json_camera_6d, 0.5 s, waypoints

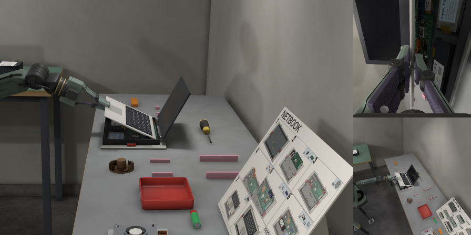R -250 -42 1869, 89 40 21, -44 87 21, 5. Base. Camera 592, 4 -96 -28
{"arm": {"position": [-0.250, -0.042, 1.869], "rotation": [0.100, 0.280, -0.955, -0.437, 0.874, 0.211], "gripper": 0.005}, "base": [0.000, 0.000, 0.000]}

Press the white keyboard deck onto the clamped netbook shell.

{"arm": {"position": [-0.265, 0.000, 1.880], "rotation": [0.091, 0.273, -0.958, -0.451, 0.869, 0.205], "gripper": 0.000}, "base": [0.000, 0.000, 0.000]}
